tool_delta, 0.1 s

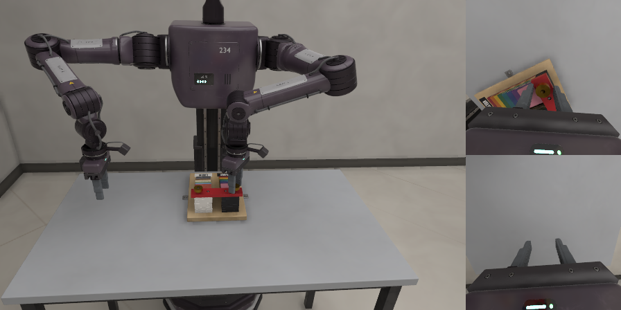R -385 581 846, 0 100 0, 8 0 -100, 49. L 25 599 915, 0 100 0, -44 0 -90, 40. Base. Camera 1553, 1 47 88, 100 -3 0

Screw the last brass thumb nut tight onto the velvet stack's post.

R500500500 L499500500500500442500 B500500500
